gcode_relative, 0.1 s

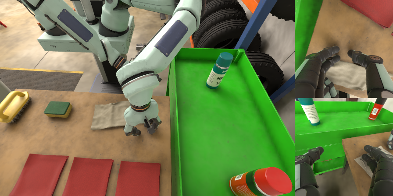R 429 414 829, 26 79 -56, 95 -31 1, 120, tips 0 -73 177, 15 70 178, -15 69 178. L 639 388 827, 0 0 -100, 53 -85 0, 22, tips 0 22 177, 15 -22 178, -15 -22 178. Camera 872 433 1345, -60 -6 -80, -8 100 -2

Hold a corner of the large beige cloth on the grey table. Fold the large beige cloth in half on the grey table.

T2 G91 G1 X-2.7 Y0.2 Z-1.0 A0.0 B0.0 C0.0 S22.3
